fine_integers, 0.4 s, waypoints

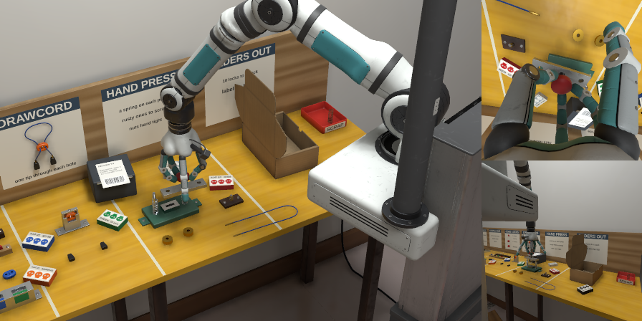R 625 169 143, -1 0 -100, 83 56 -1, 33, tips 0 -23 146, 93 -30 143, 14 19 146, -15 21 146, -94 -31 143. Base. Camera -624 1204 1370, 57 -57 -59, -71 -71 0
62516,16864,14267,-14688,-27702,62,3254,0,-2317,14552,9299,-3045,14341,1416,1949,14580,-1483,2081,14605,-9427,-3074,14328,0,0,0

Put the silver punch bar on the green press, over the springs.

66228,18693,15017,-13371,-28366,-19,1768,0,-1094,13951,9095,-2971,14498,737,1020,14055,-803,1133,14122,-9457,-3071,14296,11,-24,-4
